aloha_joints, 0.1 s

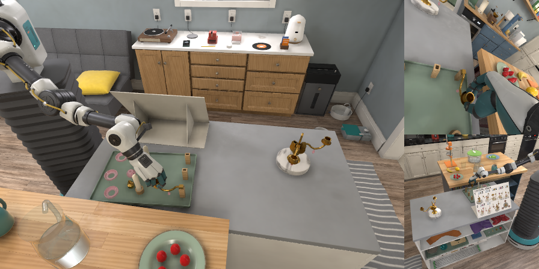R joints 41 40 37 15 -52 23, 503 -684 94, 0 0 -100, 66 -75 0, 20, tips 15 29 124, 24 64 126, 6 63 124, -10 41 58, -22 41 53. Torso joints 462. Base. Camera 560 -1226 798, 16 72 -68, 97 -25 -3
[0.719, 0.694, 0.653, 0.257, -0.901, 0.401, 0.20, 0.015, 0.029, 0.124, 0.024, 0.064, 0.126, 0.006, 0.063, 0.124, -0.010, 0.041, 0.058, -0.022, 0.041, 0.053, 0.462, 0.000, 0.000, 0.000]

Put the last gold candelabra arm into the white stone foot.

[0.637, 0.720, 0.750, 0.320, -0.884, 0.444, 0.04, 0.017, 0.042, 0.120, 0.023, 0.054, 0.123, 0.006, 0.059, 0.123, -0.010, 0.041, 0.057, -0.022, 0.041, 0.052, 0.462, 0.000, 0.000, 0.000]
